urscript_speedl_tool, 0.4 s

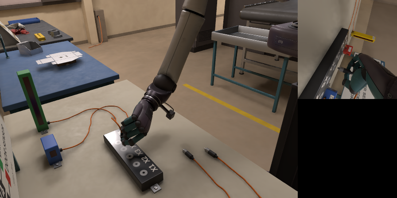R -116 424 541, -88 44 -20, 22 0 -98, 2, tips 18 34 106, 19 58 108, 6 45 62, -10 43 56, -22 42 51. Base. Camera 501, -3 48 88, 100 6 0

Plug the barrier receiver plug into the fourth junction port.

speedl(in_tool([0.003, -0.005, 0.008, -0.03, -0.10, 0.07]), a=5)
rq_move(255)
set_thumb([0.000, 0.000, 0.000])
set_index([0.000, 0.000, 0.000])
set_middle([0.000, 0.000, 0.000])
set_ring([0.000, 0.000, 0.000])
set_little([0.000, 0.000, 0.000])
set_base([0.000, 0.000, 0.000])
